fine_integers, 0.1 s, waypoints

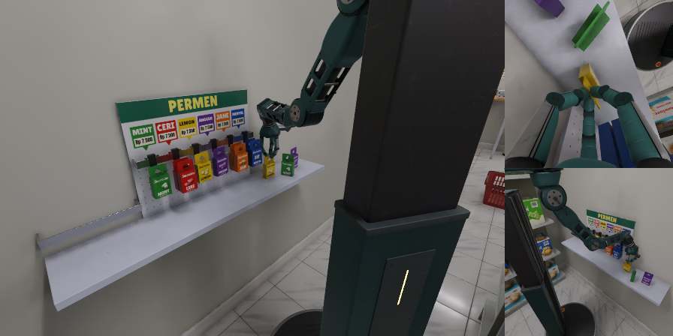R 579 76 119, 0 0 -100, -87 49 0, 2, tips 0 -8 153, 9 5 153, -8 4 152. Base. Camera -480 385 508, 90 -19 -38, -22 -98 -3
57867,7589,11883,-15828,27093,24,169,0,-766,15263,940,543,15334,-772,445,15217,0,0,0

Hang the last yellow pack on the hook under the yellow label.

56942,7402,16909,-16025,27092,-15,0,0,-307,15054,159,111,14933,-213,127,14888,-48,-1,3
